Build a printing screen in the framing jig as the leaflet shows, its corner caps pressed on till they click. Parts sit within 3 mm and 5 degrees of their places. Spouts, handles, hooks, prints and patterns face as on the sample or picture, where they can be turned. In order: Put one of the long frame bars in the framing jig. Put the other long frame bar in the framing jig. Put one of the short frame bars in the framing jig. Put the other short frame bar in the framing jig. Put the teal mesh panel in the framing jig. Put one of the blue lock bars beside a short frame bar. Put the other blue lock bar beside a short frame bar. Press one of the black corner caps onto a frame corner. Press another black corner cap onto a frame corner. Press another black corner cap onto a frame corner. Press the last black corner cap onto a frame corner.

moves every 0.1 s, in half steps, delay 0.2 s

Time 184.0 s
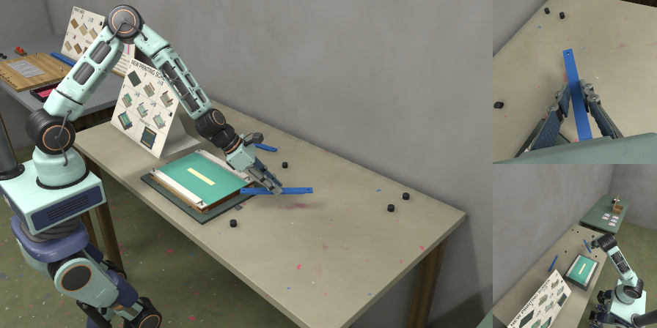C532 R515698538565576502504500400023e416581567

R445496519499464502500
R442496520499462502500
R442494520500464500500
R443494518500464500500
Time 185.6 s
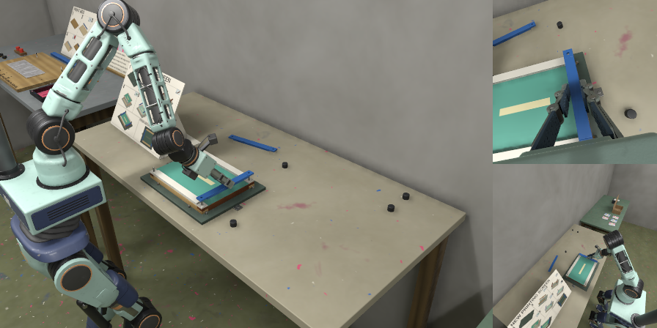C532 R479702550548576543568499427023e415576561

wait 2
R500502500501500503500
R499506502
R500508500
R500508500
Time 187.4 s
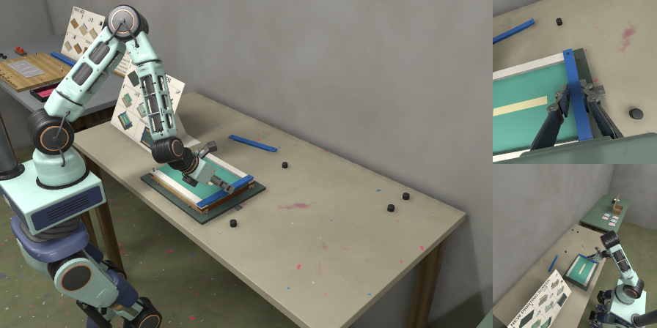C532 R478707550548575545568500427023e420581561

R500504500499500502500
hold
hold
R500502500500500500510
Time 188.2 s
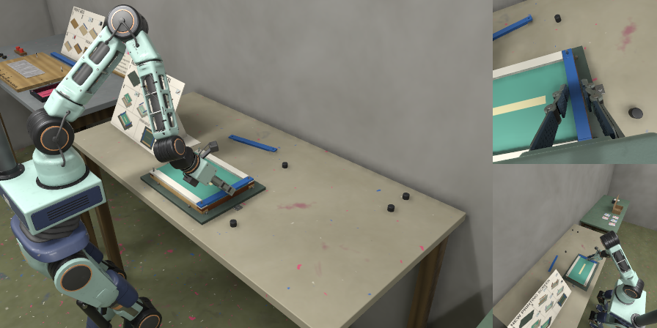C532 R478708550547577544568500427032e420581562

R501476503
R502458510500502500500
R506448528500504500500
R509454552496512503500
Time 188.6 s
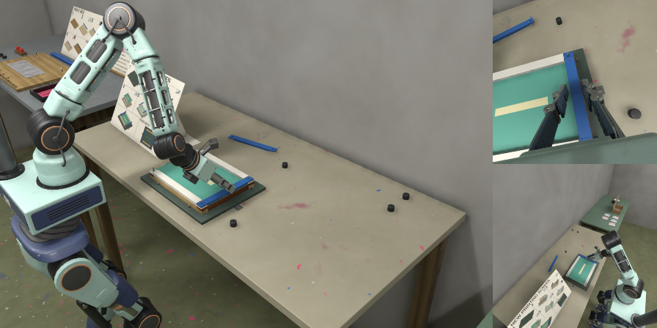C532 R479703551548577543567500426032e415577561

R515472571495522504500
R517488581495530506518
R518498579496534507500
R517502576497536505500
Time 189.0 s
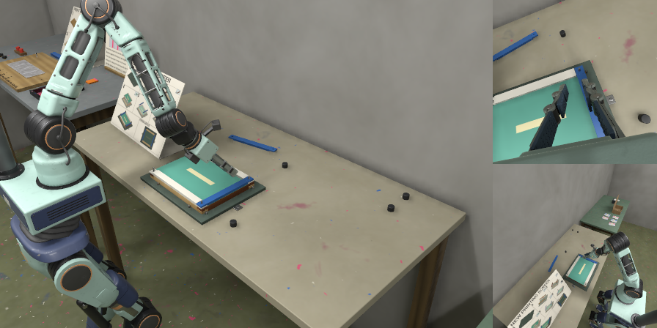C532 R482696565551579534556500417033e400569565

R515504575496536507500
R515506575496534507500
R516506574496534507500
R518506574497536505500
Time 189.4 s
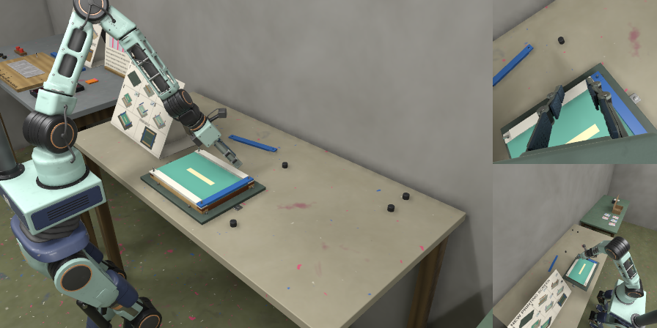C532 R485697582553583518532500405050e394569572

R520502574499536506500e545510474
R518504574501534507500e547522493
R514506577500534509500e539530516
R514506577501534507500
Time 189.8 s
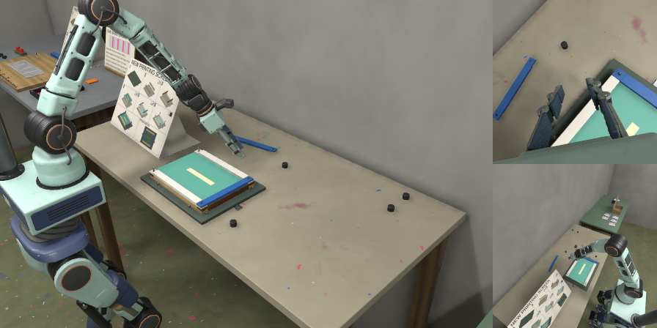C532 R489698598552586502505500400050e402572568

R514508577503534508500
R515508575503534508500
R515508575503534508500
R514506577503534506500e535566541
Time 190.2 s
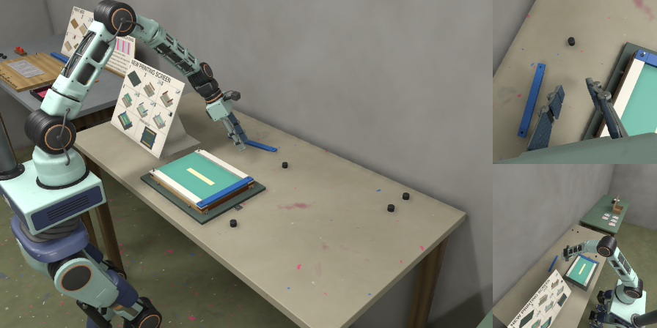C532 R492700615545589490478500402050e410582576

R516506578503534506500e543576534
R518506574503532506500e547584531
R517506572504530505500e538590535
R515504566504524502500e527590534
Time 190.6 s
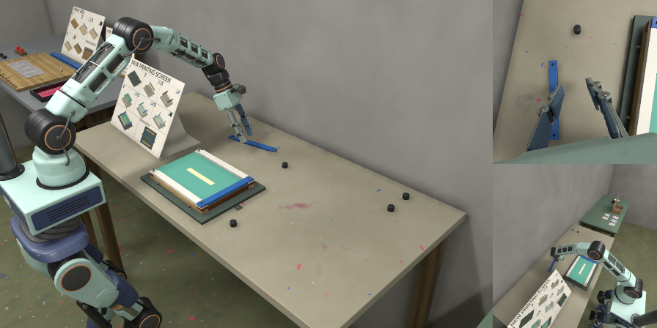C532 R495701632536592481454499411050e419599584

R513506558504516502500
R512512542
R508522529503502499500
R505520516
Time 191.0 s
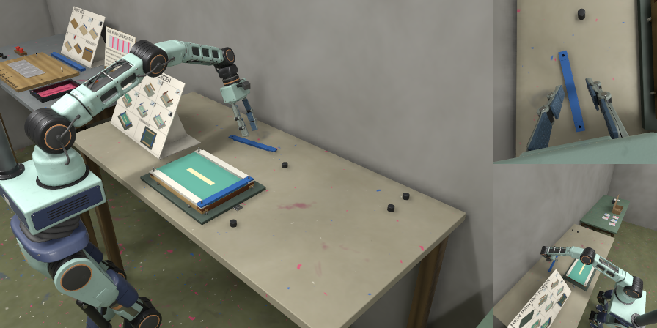C532 R498704644531593478443500418050e423617592

hold
R501500503
hold
hold
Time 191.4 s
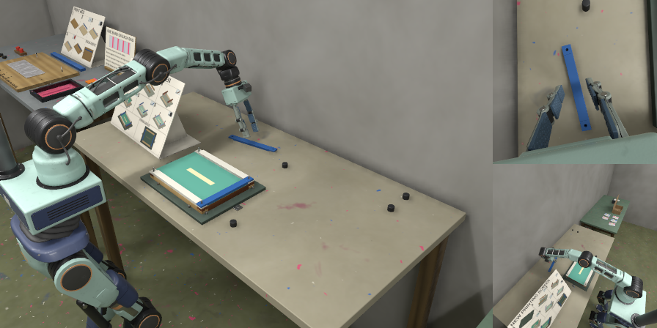C532 R498706646531593479443500418050e423622593

R505512498
R509526496
R509536496
R508534497
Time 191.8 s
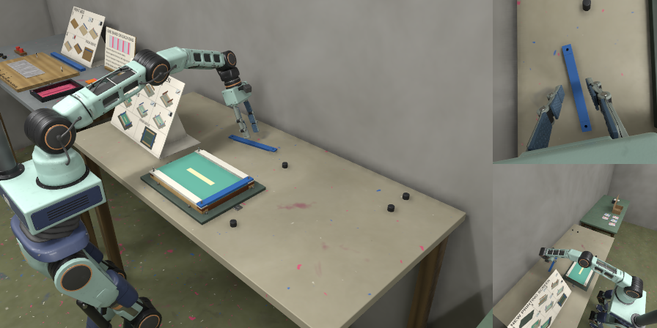C532 R499709645531593479443501418050e424623593

R505528498
R504520497
R501514498
R500510500
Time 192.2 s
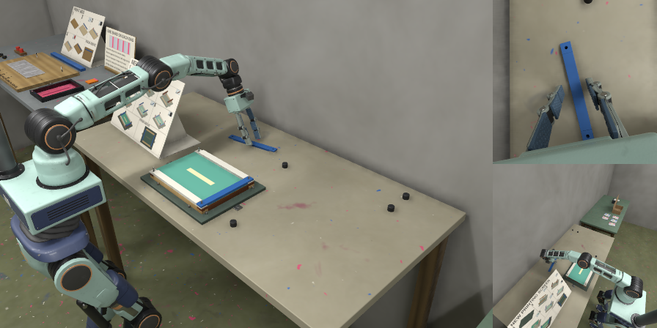C532 R500715645531593479443501418050e425628594

hold
hold
R500500500498500499460
R500500500498500499460
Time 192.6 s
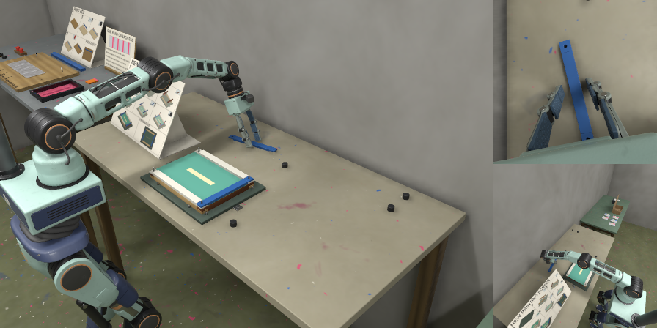C532 R500716645531593479443501418050e425628594

R500500500500500500460
R500500500500500500460
R500500500500500500470
hold
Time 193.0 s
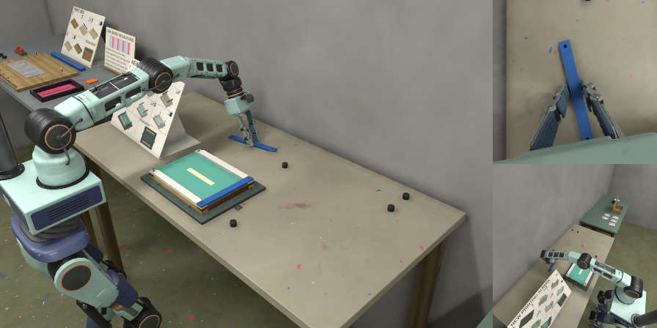C532 R500716645531592478443500418023e425629594

hold
hold
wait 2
R500486500
R500468500
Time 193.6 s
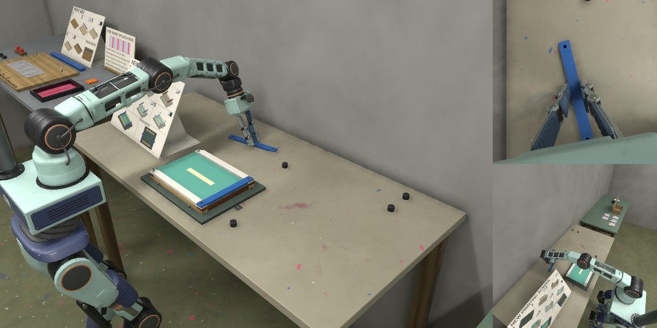C532 R500716645531592478443500418023e425629594

R500446500
R496430498500496500500
R488410492500488500500
R477402484499478502500e482388461
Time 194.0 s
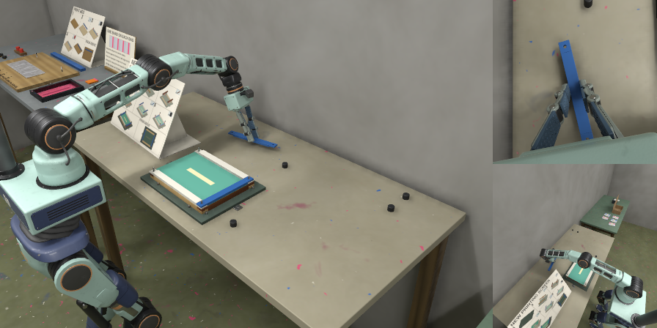C532 R500708645532592479443500418023e424622593

R463402476499470502500
R454406472499466502500
R448412466499464502500
R442416463499462502500
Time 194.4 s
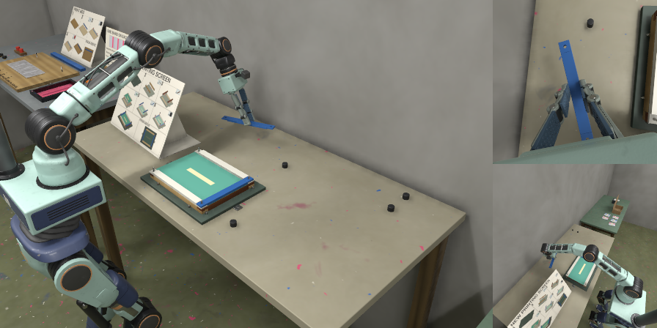C532 R494688641535592485459501409023e419595582

R439422462499464502500
R435426460499464502500
R428436456499464502500e437424427
R421448452496464503500e429432429
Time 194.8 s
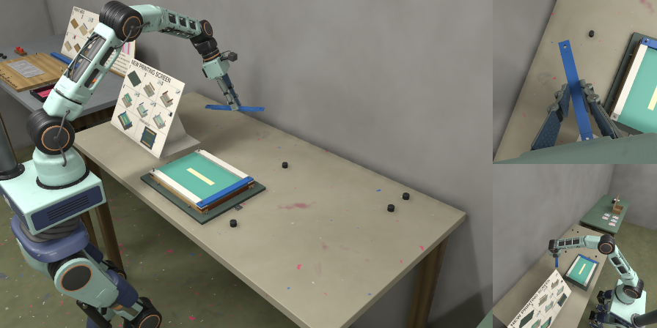C532 R482669633538592495486501401023e408574565

R417472448496464503500e428442431
R416496445498464504500
R416522445499464502500
R420542450499464502500
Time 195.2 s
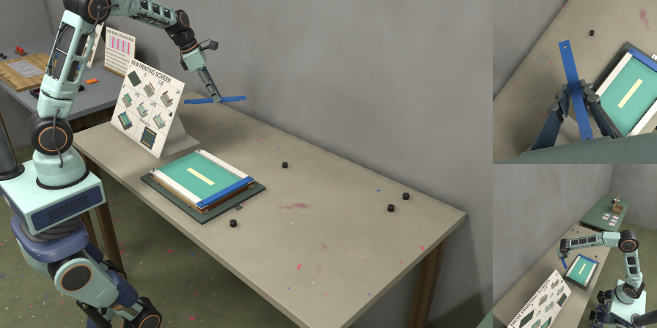C532 R465660623538592505514500401023e392560549

R426560455499464502500
R431570455498462504500
R435574460499462502500
R441578462499464502500
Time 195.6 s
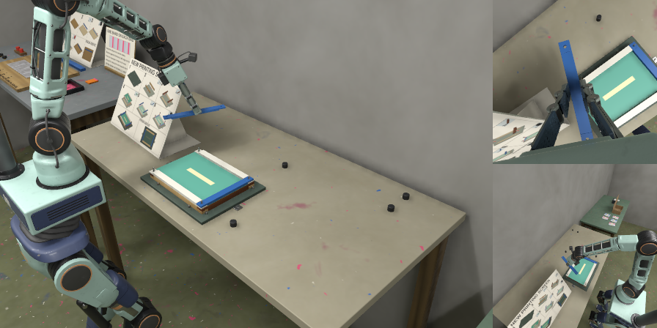C532 R448670612535592516541500409023e380556541

R449580467499470502500
R461576475499476502500
R475568487499482502500
R487558495500490500500
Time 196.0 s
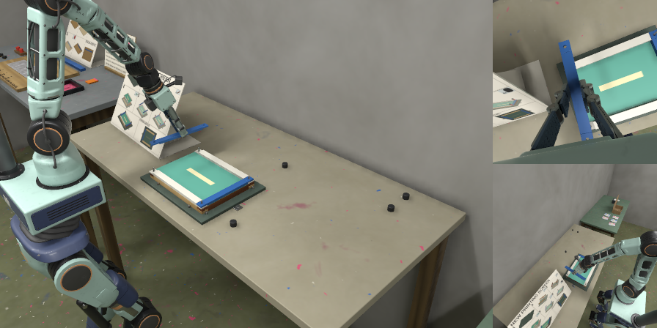C532 R436687604530592524562500422023e382556542

R495550497
R498540499
R500526500
R500512500
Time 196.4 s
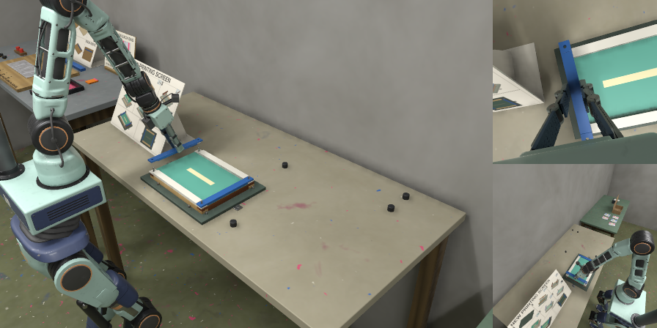C532 R433699603528593526567500426023e385559552

R501504498500500500500
hold
hold
hold
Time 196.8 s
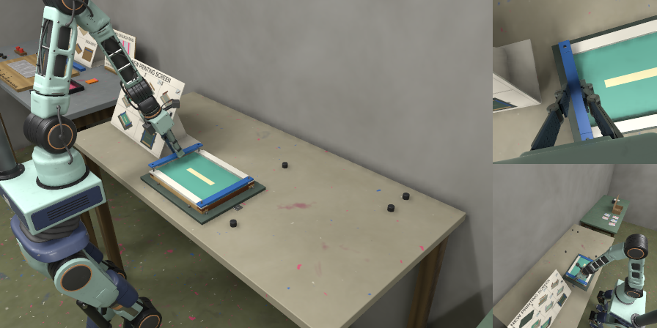C532 R433702603528593525567500426023e384560556

hold
R499502502
R498504504
R498506504
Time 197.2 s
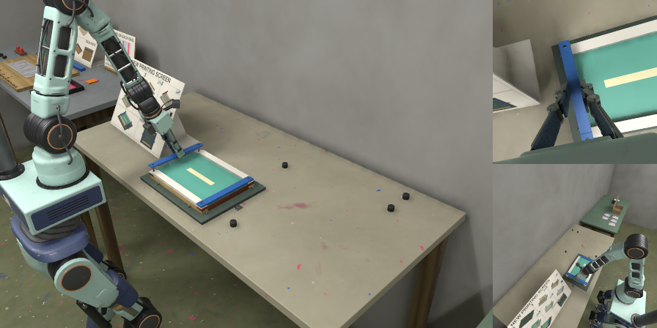C532 R433702603528593525567500426023e384560556

R499508502
R500510500
R500510500
R496512500501500498500
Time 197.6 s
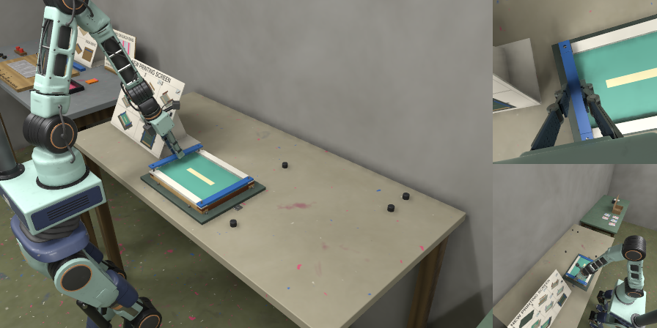C532 R433704603528593525567500426023e382561561

R497510501502500496500
R498508504503500495500
R499508502
R497506501
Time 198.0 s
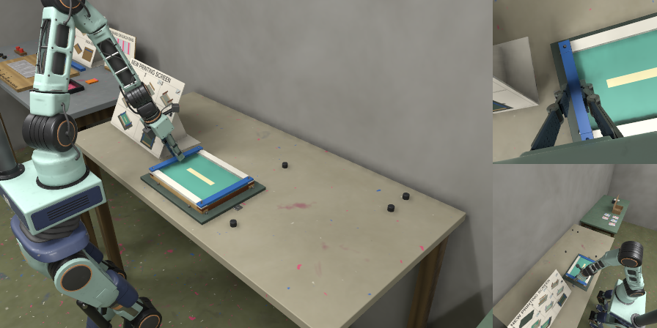C532 R433706603530592526567499426023e376563569

hold
R496502500
R497502501499500502500
R497504501498500504500
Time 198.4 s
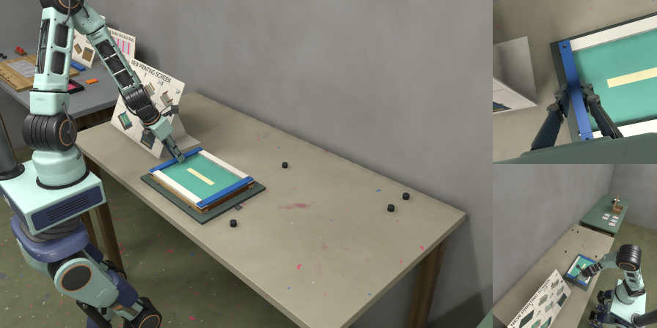C532 R433707603530592526567499426023e375564571

R497504501498500504500
R499504502
hold
hold
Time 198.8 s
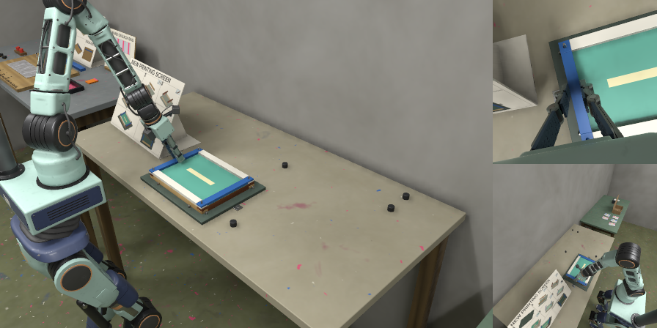C532 R433708603529592525567499426023e378564570

R500500500
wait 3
R500500500500500500510
R500500500500500500509
hold
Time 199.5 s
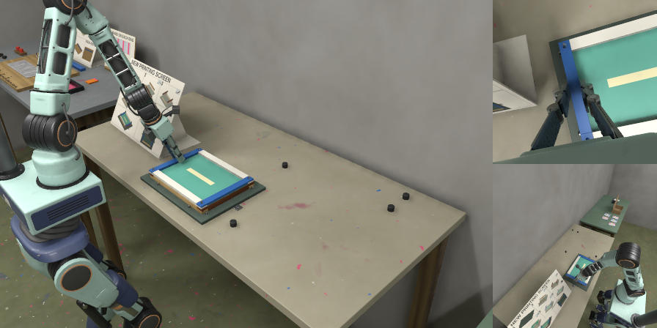C532 R433708603529592525567499426024e378563570

hold
R500496500
R502482496501498503500
R505474491
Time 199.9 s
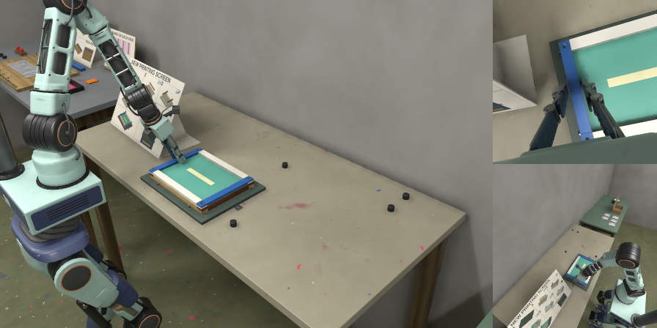C532 R433707603529592525567499426032e378563569

R509474487501498503500e535482428
R513476489502498501500e522486444
R517474489504498500500e495490470
R510478485502496501500
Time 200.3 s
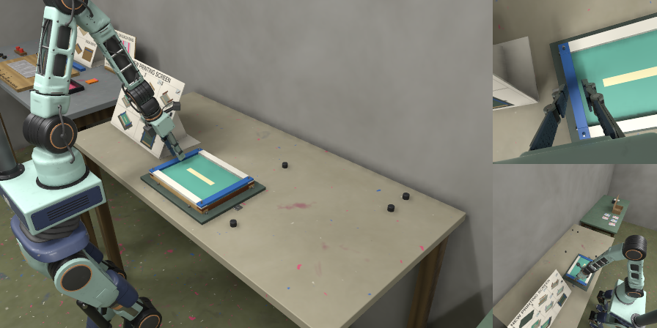C532 R435702601527593526568501427032e384559556

R507480486501496503500
R520472470503496504500
R538458448504492505515
R549462426505490503500
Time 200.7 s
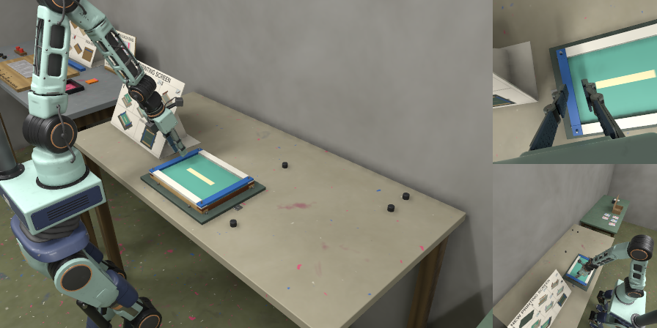C532 R438696597525592529570504429032e379557553

R550480416507490499500
R549500415506492497500
R550512413505494494500
R550516413504494493500
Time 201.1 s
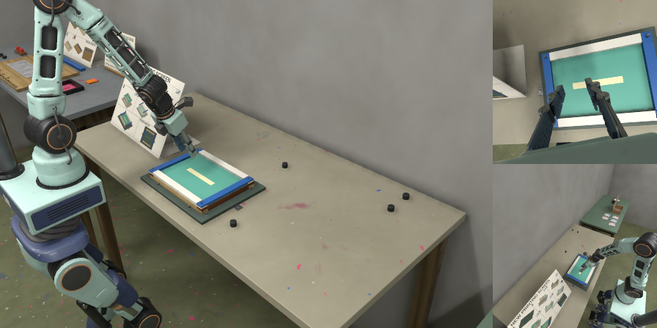C532 R448691579522591536575507435047e382556544

R550514411504494493500
R550512413504494493500
R550514411504496493500
R550516413504496493500
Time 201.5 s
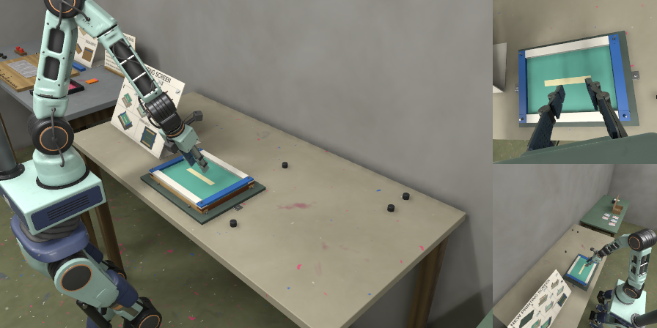C532 R459694560525588540579506438047e393559543

R550518411505496491500
R550518411505494491500
R550516411505494491500
R547516418504496493500
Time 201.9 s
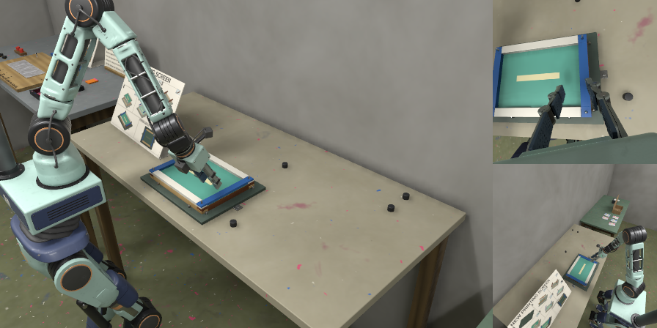C532 R470698540528585544581504442047e408566538

R541516425504498493500
R536516435501498494500
R529516448501498494500
R523518460502498496500
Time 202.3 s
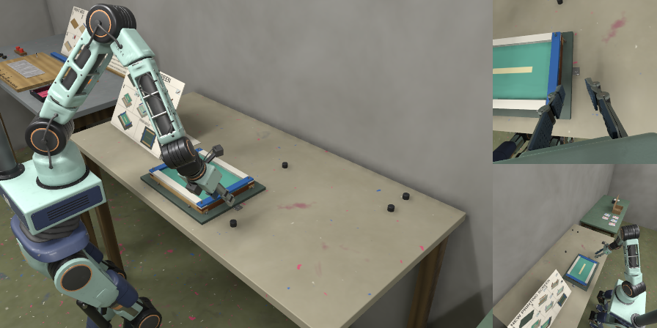C532 R479702523530583548583501445047e420574530

R517520471502498496500
R511516483
R504506493
hold
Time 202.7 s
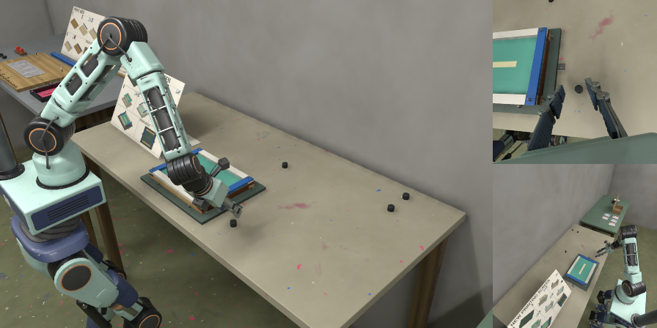C532 R483705517531581549584500446047e426580525

R500500500
hold
R503508504
R507520508500502500500
R510530512
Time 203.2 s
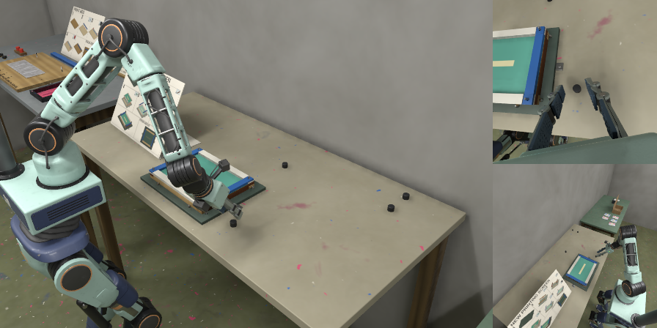C532 R483706516532581549584500446047e426580525

R508534511
R504530509e520522506
R503524506
R503518504
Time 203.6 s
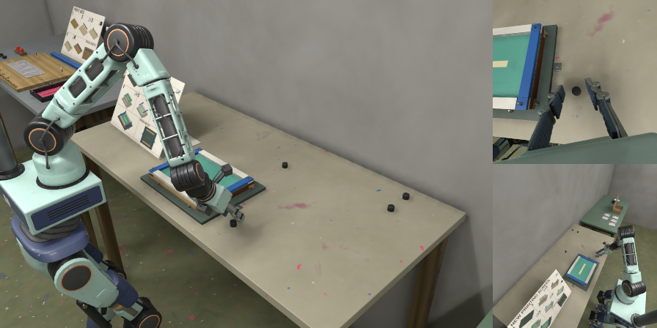C532 R484712519532581549584500445047e430584525

R502512501
R500506500
hold
hold
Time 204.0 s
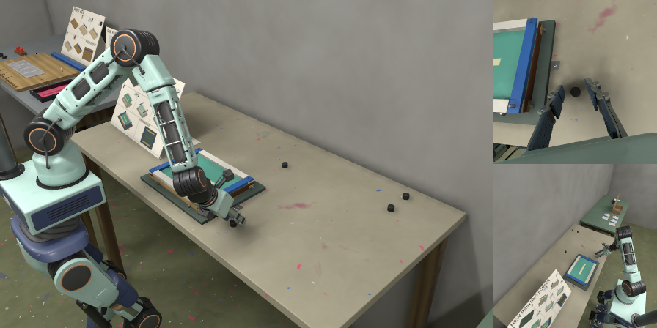C532 R485716519532581549584500445047e432586525

R498500499500500500460
R500500500500500500460
R500500500500500500460
R500500500500500500463
